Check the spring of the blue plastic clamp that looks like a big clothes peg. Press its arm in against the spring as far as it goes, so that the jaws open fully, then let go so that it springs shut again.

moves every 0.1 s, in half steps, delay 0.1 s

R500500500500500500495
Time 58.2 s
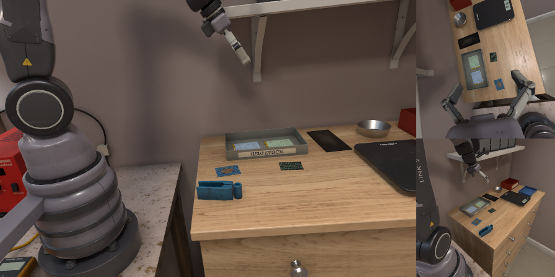C523 R518518399551585508500509400092

R494510492500502502500
R484526480498502506487
R473544465496504510500
R463558455496508514483
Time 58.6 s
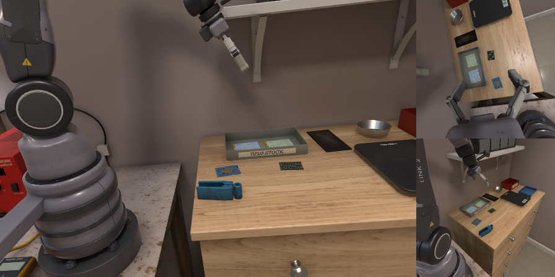C523 R516521397549587506499508400081

R457568449496510518500
R453576447493510522482
R451582447493510524500
R451584449495512526484
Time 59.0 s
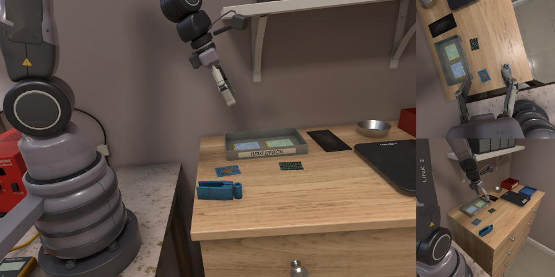C523 R507536386537593500491503400058

R451586453495512528500
R453588459495510530500
R455588467495508530500
R459582475497508528500
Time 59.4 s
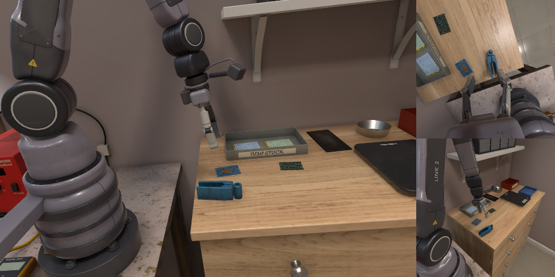C523 R497555376517598494483497401046

R466570485497506524500
R476556493498502520500
R484536498500500512500
hold
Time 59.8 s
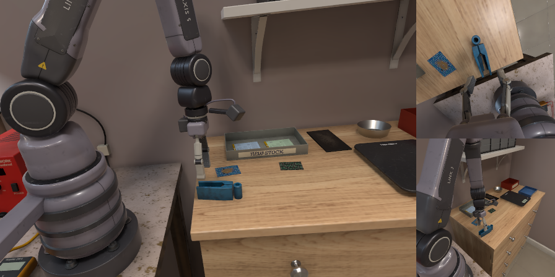C523 R490569373500600492481492402046

hold
hold
hold
R494516502498500504500
R488534504498500508500
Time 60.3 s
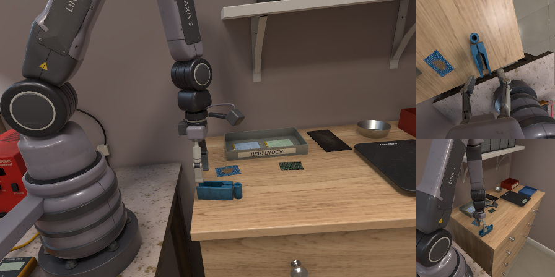C523 R490570373500600493481493402046

R486542504498500510500
R486542504500502508500
R488534504500502506500
R490524502500502504500
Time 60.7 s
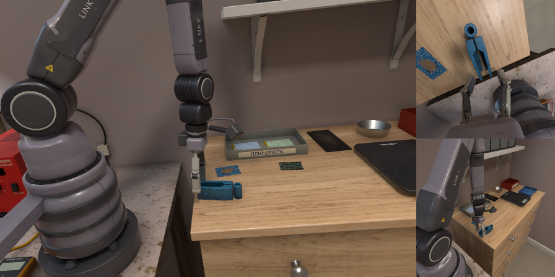C523 R487577374493599491481490402046

R496512500
R498504500500500502500
hold
R500500500500500500460
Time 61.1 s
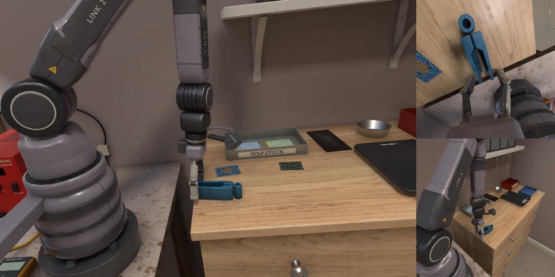C523 R486581374491599491481490402046

R502500500500500500460
R500500500500500500460
R500500500500500500460
hold
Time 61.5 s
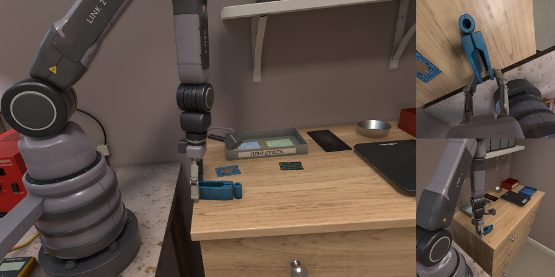C523 R486581374491599491481490402032

hold
hold
hold
hold
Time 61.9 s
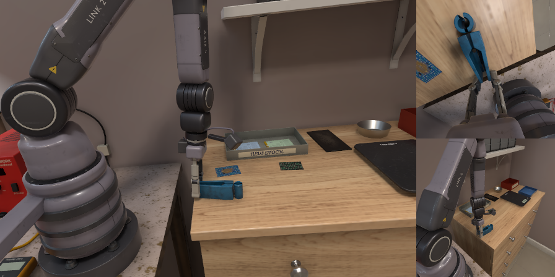C523 R486581374491599491481490402017

hold
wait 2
R500500500500500500526
hold
hold
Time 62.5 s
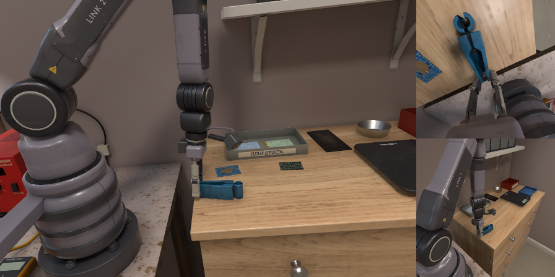C523 R486581374491599491481490402025

hold
hold
hold
R500492500498498498513
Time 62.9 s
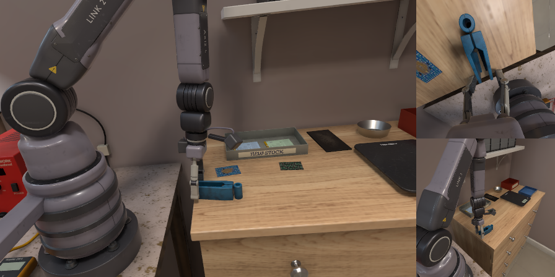C523 R486581374491599491481490402040

R500476500496496496500
R502458498494496494524
R504442498494496490500
R506430498494496488523
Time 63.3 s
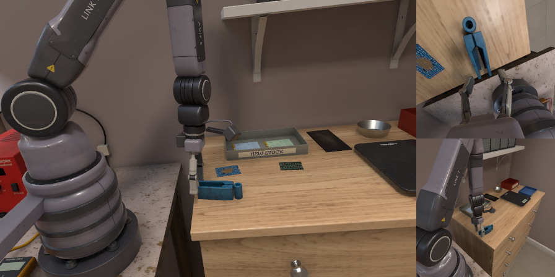C523 R486576374494599489482488402053

R506424500496498488500
R504430500498500490500
R502442500500502492500
R500462500
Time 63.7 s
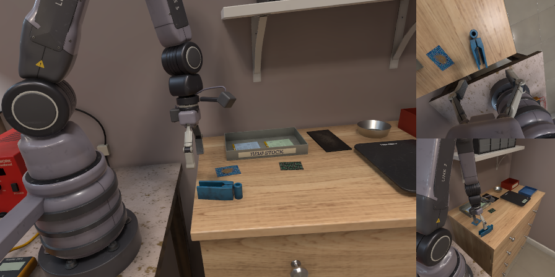C523 R487561374503599486483487402076

R500482500500502498500
hold
hold
hold
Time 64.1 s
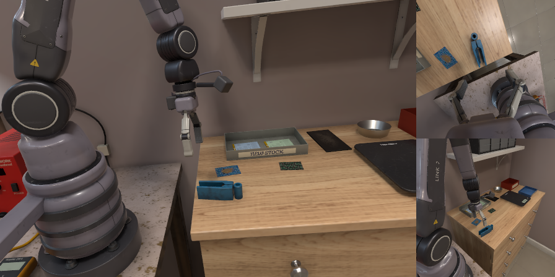C523 R487556374505599486481487403076

hold
hold
hold
hold
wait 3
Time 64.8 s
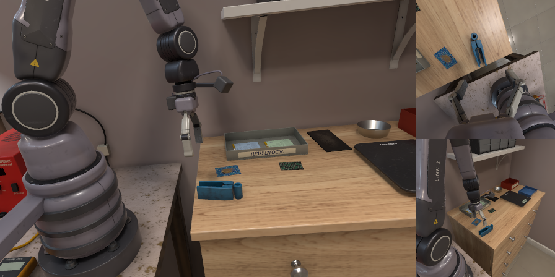C523 R487556374505599486481487403076

hold
hold
hold
hold
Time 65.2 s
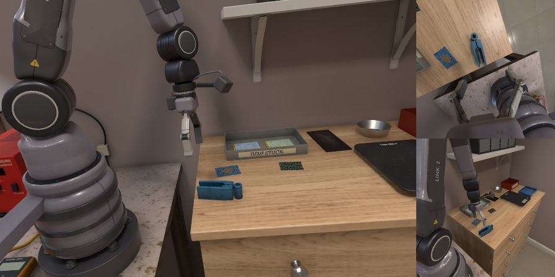C523 R487556374505599486481487403076

hold
hold
hold
hold
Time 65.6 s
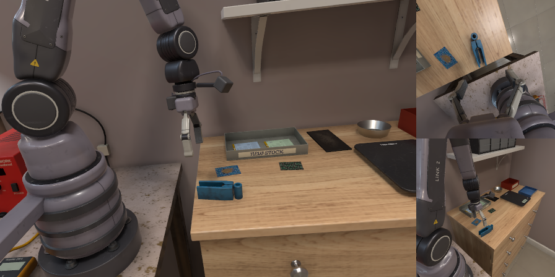C523 R487556374505599486481487403076

done
